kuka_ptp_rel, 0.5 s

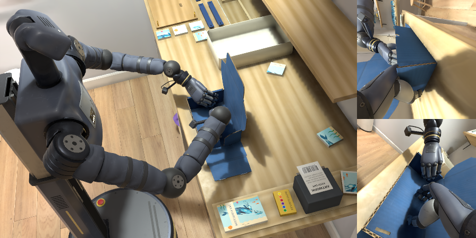R joints 49 9 -60 68 68 -60 -47, 548 66 798, 10 1 -100, 4 100 1, 55, tips 16 12 124, 21 82 125, 4 82 125, -12 82 121, -27 84 109. L joints 15 44 -32 98 69 -33 -88, 560 215 802, 73 3 -68, -6 100 -2, 8, tips 13 -32 124, 21 -56 124, 4 -53 124, -13 -54 122, -27 -55 109. Torso joints 701. Base. Camera 350 -924 2030, 3 66 -75, 97 -19 -13

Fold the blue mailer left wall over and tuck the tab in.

R: PTP_REL {A1 -0.22, A2 0.49, A3 -0.02, A4 1.08, A5 -0.25, A6 -0.01, A7 0.51}
R: GRIP(54.0)
R: SET_index({index_x 0.1, index_y -1.0, index_z 0.0})
L: PTP_REL {A1 0.02, A2 1.05, A3 0.90, A4 3.01, A5 -2.56, A6 -1.40, A7 3.98}
L: GRIP(0.4)
